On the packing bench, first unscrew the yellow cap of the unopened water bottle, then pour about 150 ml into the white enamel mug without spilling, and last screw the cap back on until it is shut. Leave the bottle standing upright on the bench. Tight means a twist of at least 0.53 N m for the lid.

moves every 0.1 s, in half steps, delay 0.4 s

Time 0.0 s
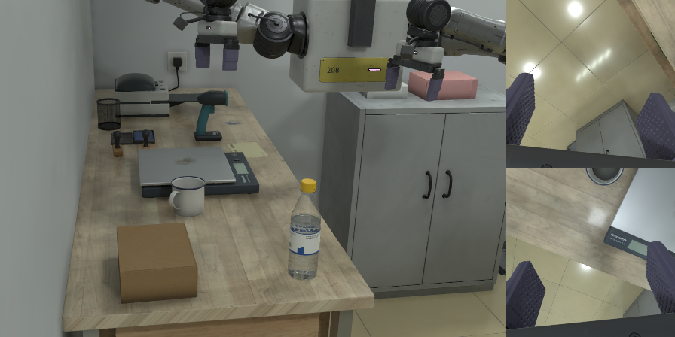C520 R481584650499599484433511573094e429539720 L594587616490599499424493564094e668564652

hold
B502500496
B508500485
B516500470
B525500456
B532501443
B538503433
B541505426
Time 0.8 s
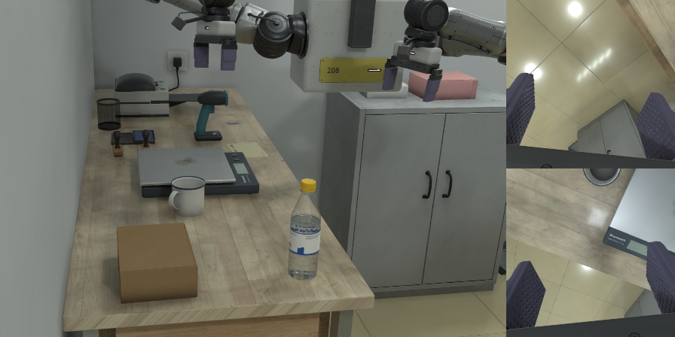C520 R479584651499599484435511575094e429539722 L591587614490599500425493566094e667564650

B543507423
B542510422
B540512425
B536512432
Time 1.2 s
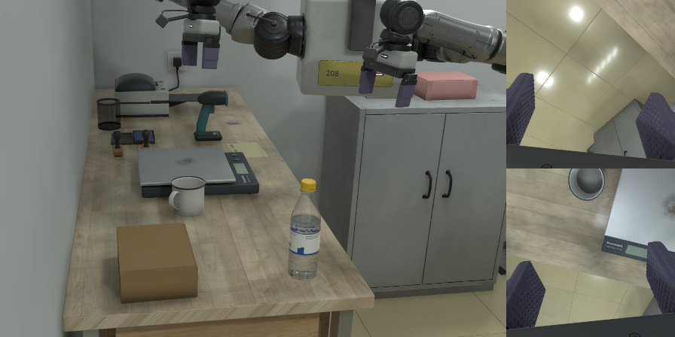C520 R469584654496599484448511585094e431539732 L573587599490599501437493578094e655564624

B531512441
B524511452
B516509465
B508505481
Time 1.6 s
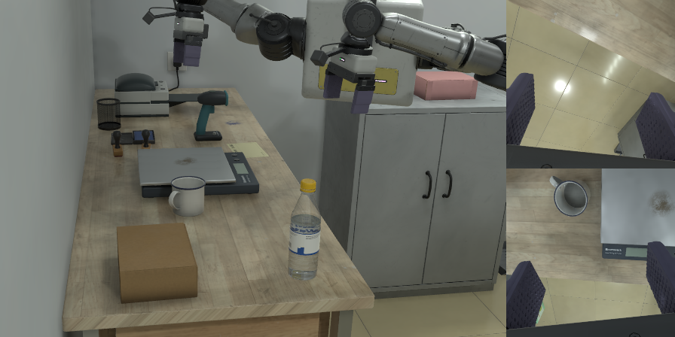C520 R460584662493599485467512594094e439539746 L550587585491600503456493589094e635564592

hold
hold
hold
hold
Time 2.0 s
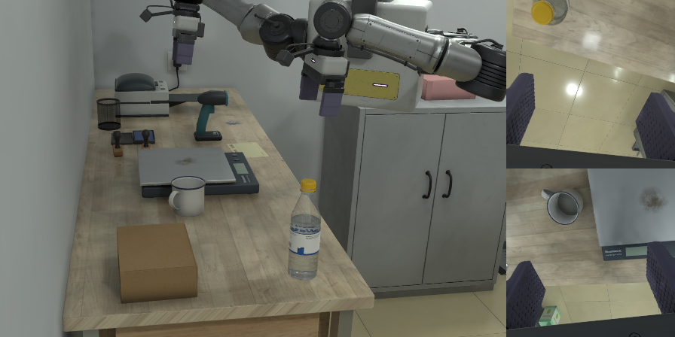C520 R458584667491599486480512597094e449539754 L537587580491600505468493594094e619564572

hold
hold
L501502496501502504500
L503506490502504509500
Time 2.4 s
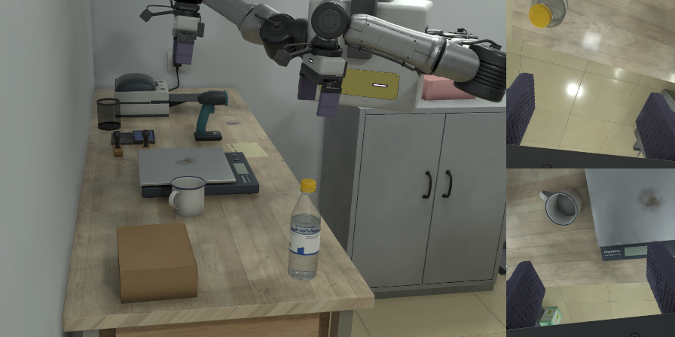C520 R457584667491599487480511597094e449539754 L537587580491599505468493594094e619564573

L506512483502508517500
L508520475502512525500
L510530468504516532500
L513538464506518534500
L514544462506518534500
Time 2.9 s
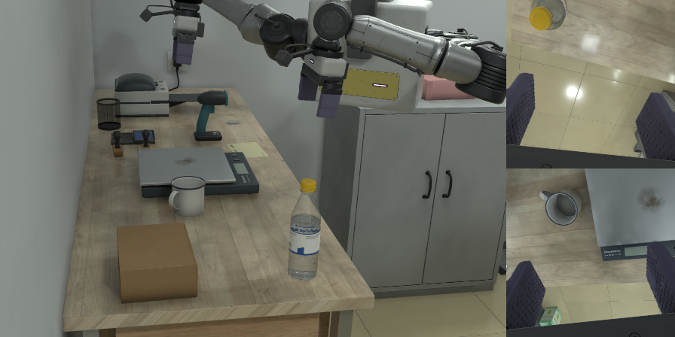C520 R457584667491599487480511597094e449539754 L537588579488599505469491595094e621565572

L514548462505518536500
L514554462505516536500
L516558463505516536500
L516560463505518536500
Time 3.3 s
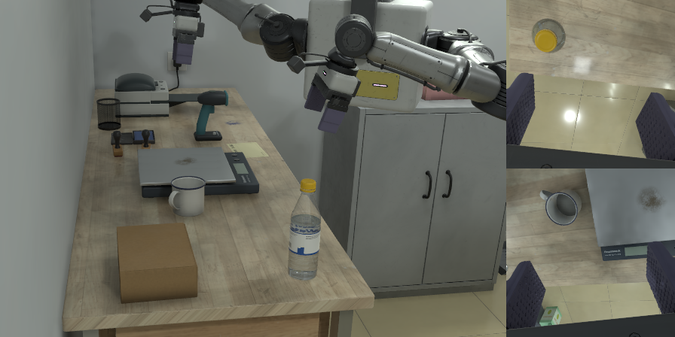C520 R457584667491599487480511597094e449539754 L539593573469595510482484597094e631575571

L515560465503518536500
L515562467504518534500
L514564469506516534500
L512566470505516536500
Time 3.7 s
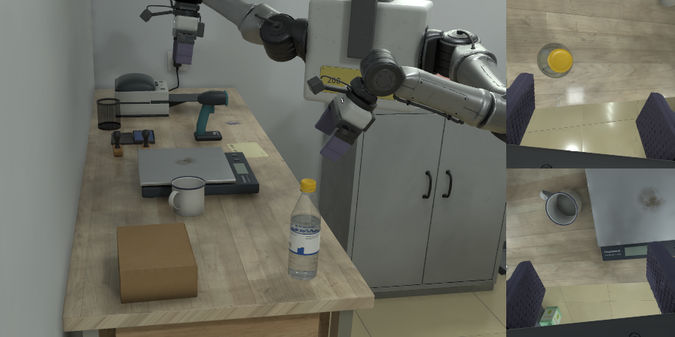C520 R457584667491599487480511597094e449539754 L542604566448583519499477597094e642589574

L511566472505518536500
L511564474503518536500
L510562478503518536500
L509562482503518536500
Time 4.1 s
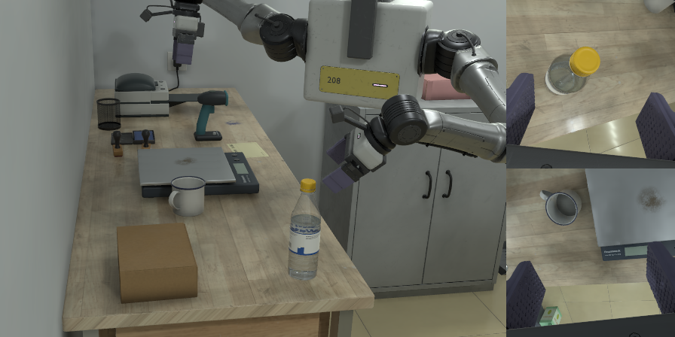C520 R457584667491599487480511597094e449539754 L545617559432567529517476596094e649604578

L506560485506518534500
L504556486506518534500
L503552490505518536500
L502552494503518536500
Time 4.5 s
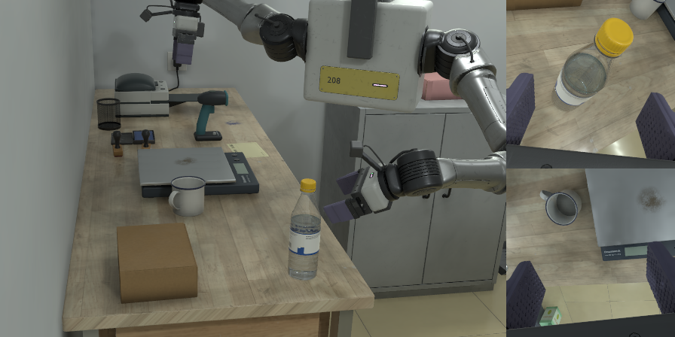C520 R457584667491599487480511597094e449539754 L547630553421547540535480592094e648617584

L499548498504516534500
L496540501505516530500
L495530503503514528500
L495520505501510519500
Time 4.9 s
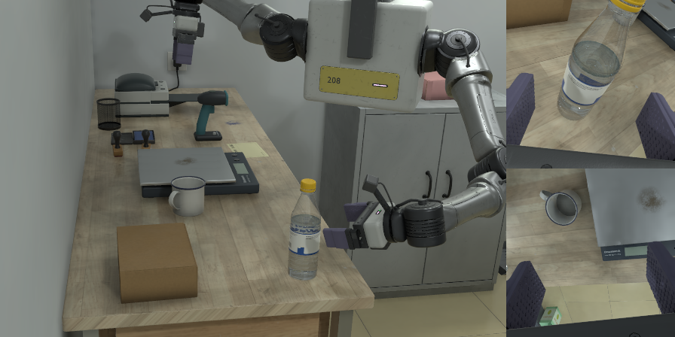C520 R457584667491599487480511597094e449539754 L548641550418525552550487585094e639625588

L497512503501506511500
L499504502501502504500
hold
L500502500500500500500
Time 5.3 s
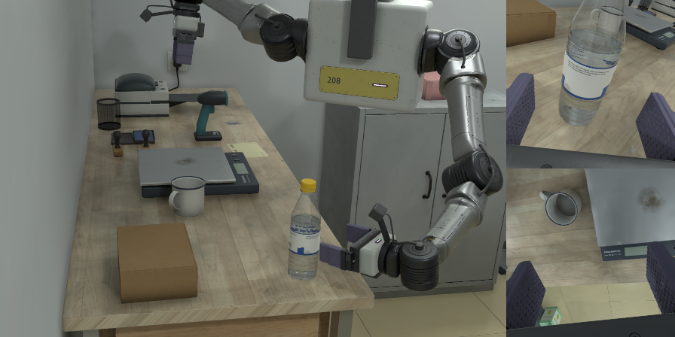C520 R457584667491599487480511597094e449539754 L548650550421504562561497579094e625627589

hold
hold
hold
hold
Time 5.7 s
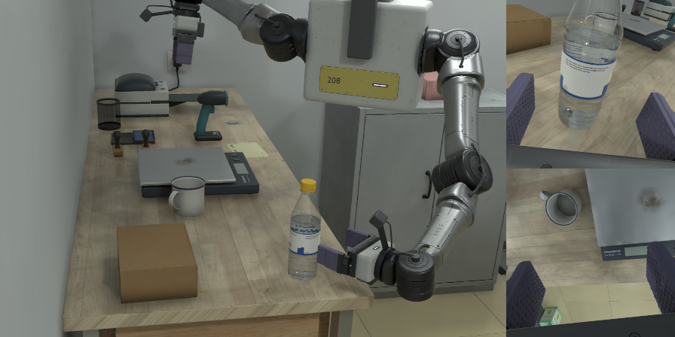C520 R457584667491599487480511597094e449539754 L548651551423500563563500577094e621627590

R497502495499502498500
R496504491497506495500e489514493
R493508486496508493500e484524490
R492510482494510492500e481532487
R490512475495514488500e476536481
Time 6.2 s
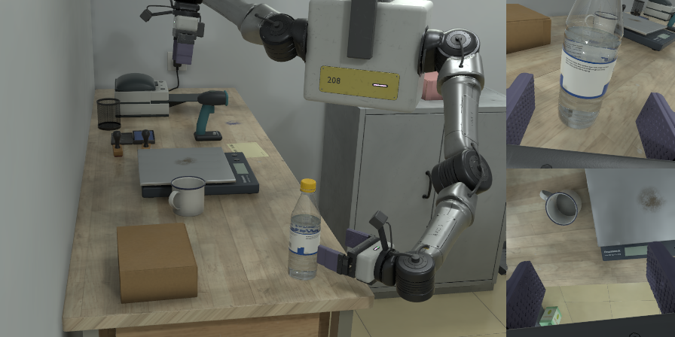C520 R457584667491599487480511597094e449539754 L548651551423500564564500577094e621626589

R490514468493516486500e471544476
R489518464494518484500e468550471
R488522458494520482500e466556464
R490526452495522480500e466558454
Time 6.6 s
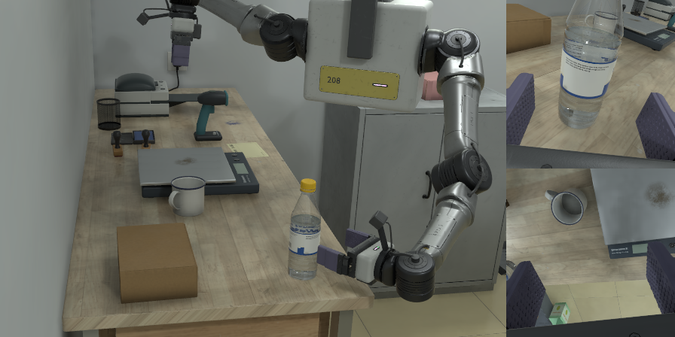C520 R456585665495599484485515598094e446543753 L548651551423500564564500577094e621626589

R494528443495522480500e465564445
R498530437497524479500e466564440
R502534430500524477500e467566429
R505536425502524476500
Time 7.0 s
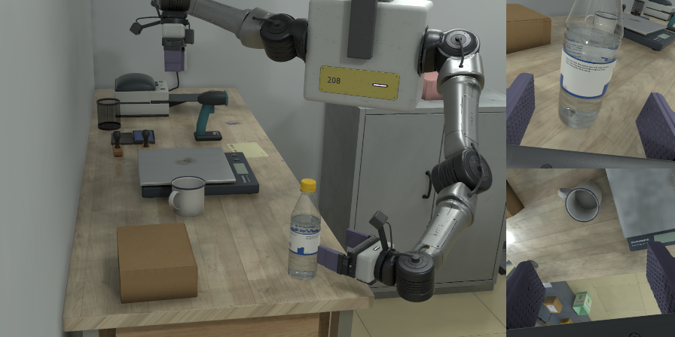C520 R454589658504598480500520598094e440553747 L548651551423500564564500577094e621626589

R513536419504524476500
R521538412508524477500e479562406
R532538407509524480500e487556398
R540534403511524482500e494548389
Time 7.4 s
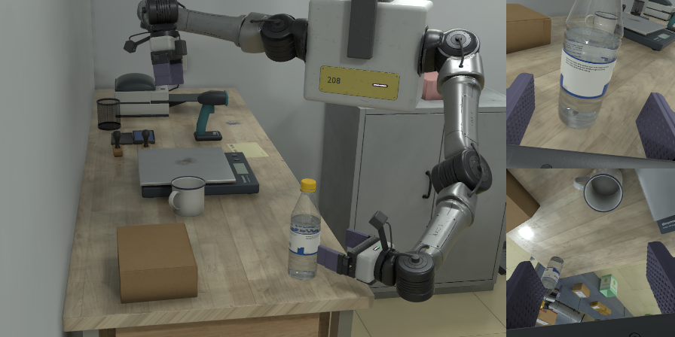C520 R453595645515596477519520596094e433566735 L548651551423500564564500577094e621626589

R548536401515522483500e501546383
R557530399516520486500e509538376 L502500501
R567528402518520488500e517528376
R574526404517518492500e525522378
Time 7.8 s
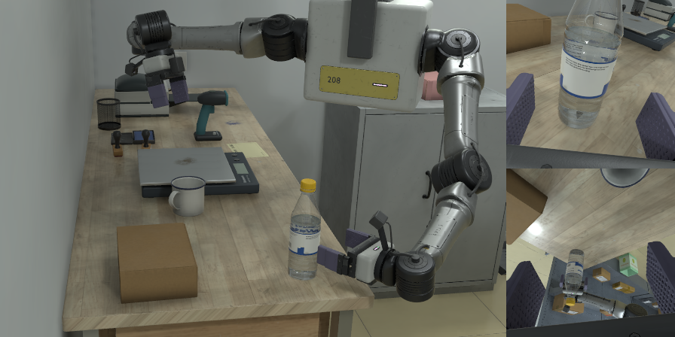C520 R457602627527594478538511592094e429579715 L548651551423500563563500577094e621626589

R582522408517518496500e534514377
R587518411518518501500e545510375
R592514416517516505500e549498383
R595510421517516506500e556492386
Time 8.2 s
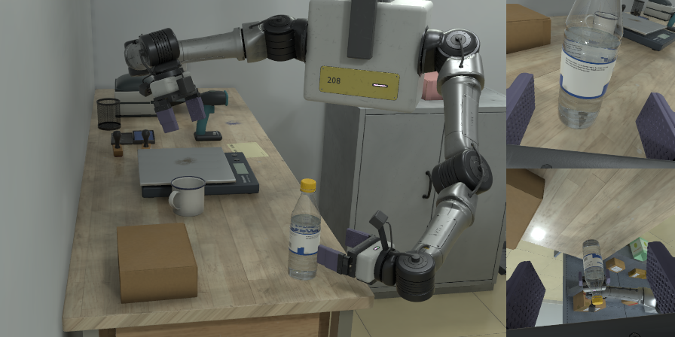C520 R468609607534593484552496585094e430587690 L548651551423500564564500577094e621627589

R595508429516516510500e561486394
R593506437513516512500e565482401
R591504445511514513500e567478410
R585500452509514515500e566478422
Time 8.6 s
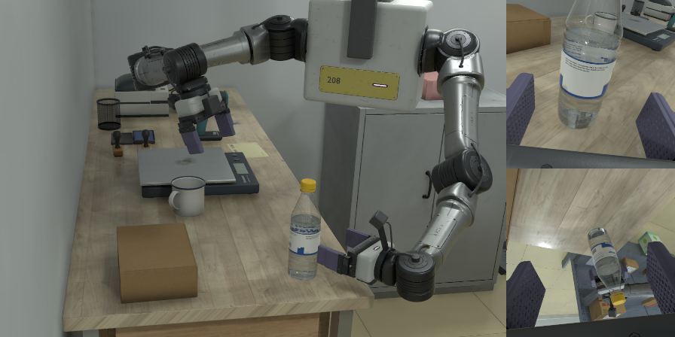C520 R486613588533594492562484577094e439589665 L548651551423500564564500577094e621626589

R581498457506514518500e566474430
R575498464504514517500e566470435
R570498469504512517500e564472444
R563498473502512515500e560478453
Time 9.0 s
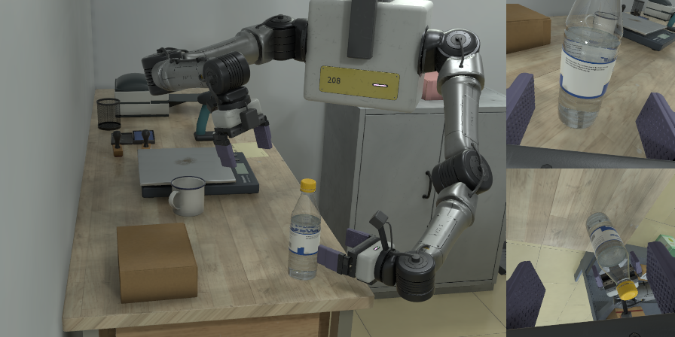C520 R505614575525597499571482568094e452586644 L548651551423500564564500577094e621627589

R557496478500510515500e553476462
R548496483499510512500
R541496486499508512500
R532498490499506510500
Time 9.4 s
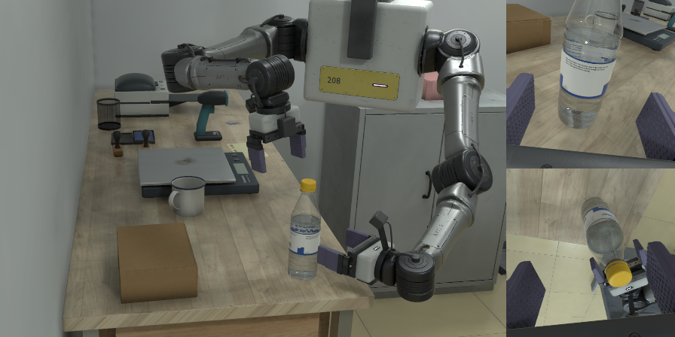C520 R520614567513599501579489560094e465580631 L548651551423500564564500577094e621627589

R525498492498504508500
R516498494499504504500
R507498498499502502500e507490496
R502500499
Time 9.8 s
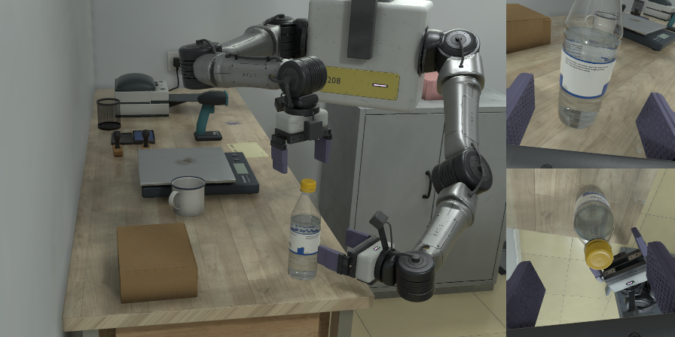C520 R531613563504600501584496554094e475576624 L548651551423500564564500577094e621627589

hold
hold
hold
R500500500500546500500 L491502504
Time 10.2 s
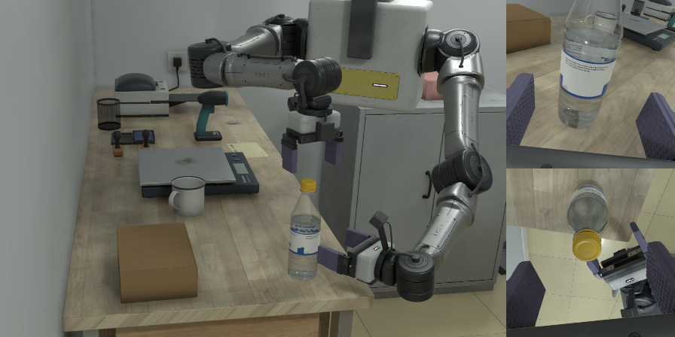C520 R535613562500600500586500552094e479575621 L548651551423500564564500577094e621627589

R500500500500592500500 L479502509
R499500502500614500500 L462504521
R499500502500616500500e498498501 L450504533
R499500502500616500500 L447502538
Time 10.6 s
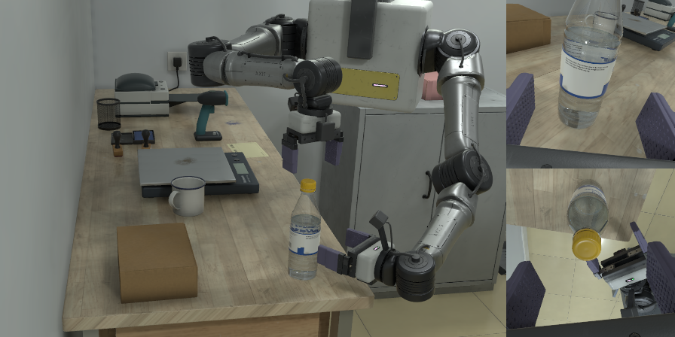C520 R535613562500600500586500550094e479574621 L548651551423500564564500577094e621627589

R498500499500616500500 L449500538500500500497
R501500498500616500500 L459500533
R500500500500616500500e500504500 L466500528
R500500500500616500500 L477500519
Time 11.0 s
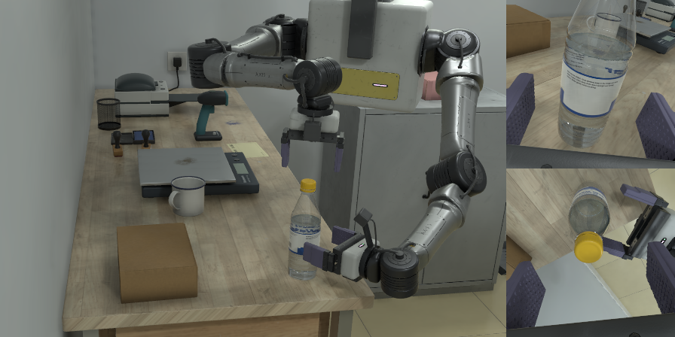C520 R535613562500600500596500474094e479575621 L540652556423500564564500577094e619628591

R498502499499612502497 L487500511499498502497
R499506498499582502500e502502499 L495500505
R501512498500550500500 L500500500500500500497
R499518498498532499497
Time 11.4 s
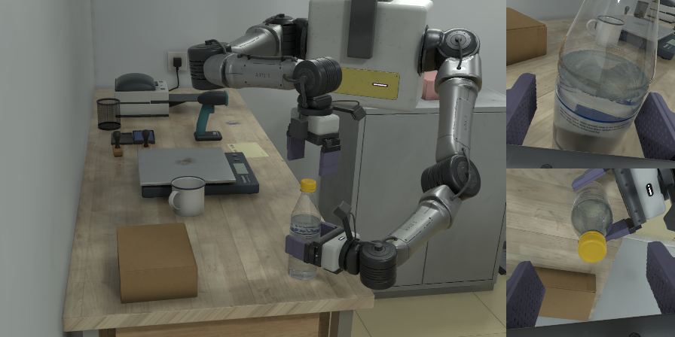C520 R535613562500600500547500412094e480576621 L531652562423500564564500577091e617631594

R497524497498528499497 L498498499500500500497
R497528497500526500500
R499530498500526500497 L502502501500500500497
R501530498500528500500
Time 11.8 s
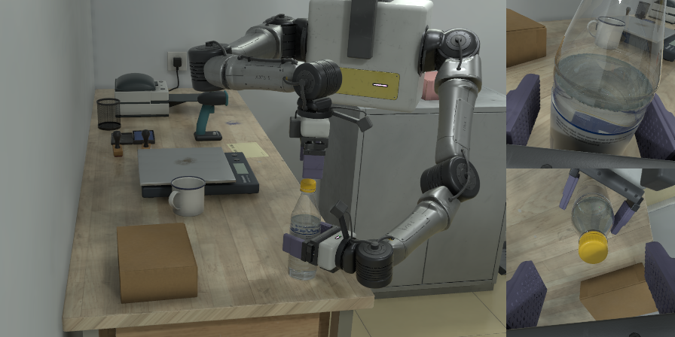C520 R535615561500600500496500400090e480577621 L530652563422500563563500578085e617632595

R500526500500528500497 L500498500500500500497
R500518500500528500500
R500512500500526500497 L500500500500500500497
R500506500500516500500
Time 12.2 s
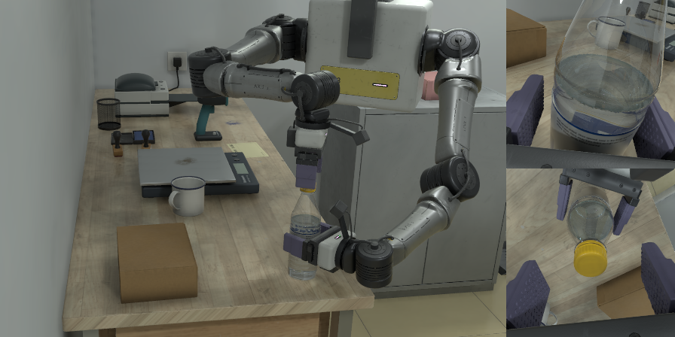C520 R534621561500600500474500403085e480581622 L530652563422500563563500578079e617632595

R500502500500506500497 L500500500500500500497
L500500500
R500500500500500500497 L500500500500500500497
hold
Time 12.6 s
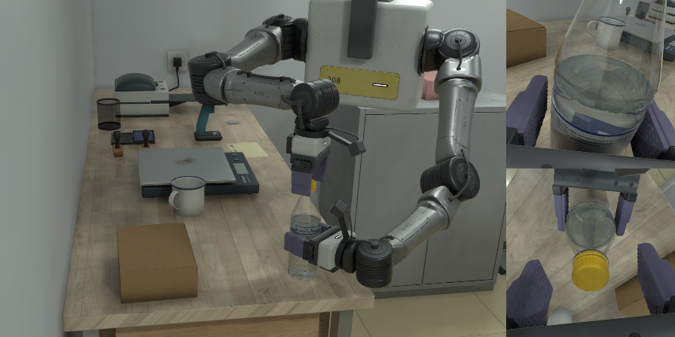C520 R534624561500600500459500409079e480583622 L530652563422500563563500578073e617632595

R500500500500500500497 L500500500500500500497
hold
R500500500500500500497 L500500500500500500497
hold
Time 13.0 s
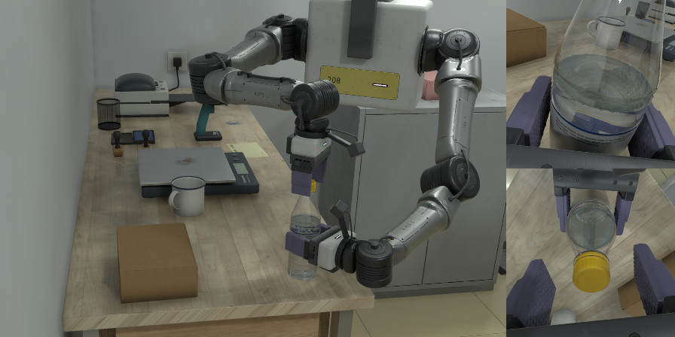C520 R534624561500600500458500409073e480583622 L530652563422500563563500578067e617632595

R498500499500500500497 L498500499500500500497
hold
R500500500500500500497 L498500499498500499497
hold
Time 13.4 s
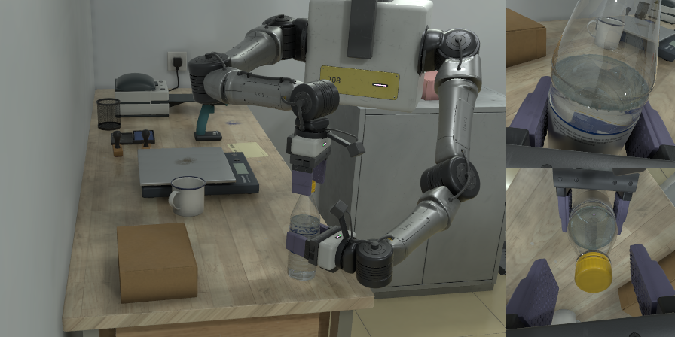C520 R534624561500600500458500409067e480583622 L530652563422500563563500578062e617632595

R500500500500500500497 L500500500499500502497
hold
R500500500500500500497 L500500500500500500497
hold
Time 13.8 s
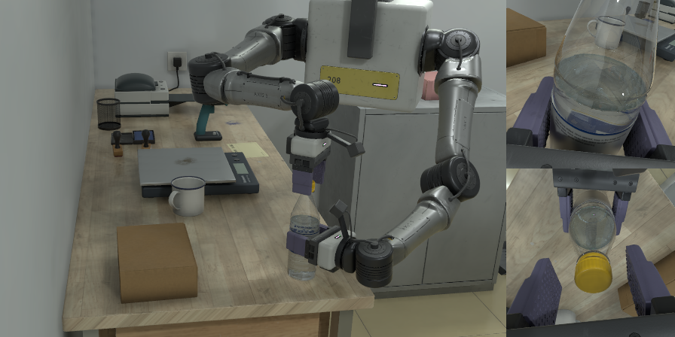C520 R534624561500600500458500409061e480583622 L530652563422500563563500578059e617632595

R500498500500500500497 L500500500500500500497
hold
R500500500500500500497 L500500500500500500497
hold
